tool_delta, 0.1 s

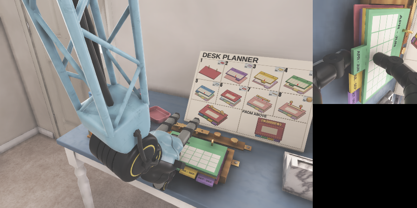R 42 400 425, 35 70 62, 34 -71 61, 31, tips 0 -32 176, 30 124 158, 0 23 178, -30 123 158. Base. Camera 450, -1 46 89, 100 2 0

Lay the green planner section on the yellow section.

R500495499501500500497t500504500i500501499m500500500r500501499 B500500500
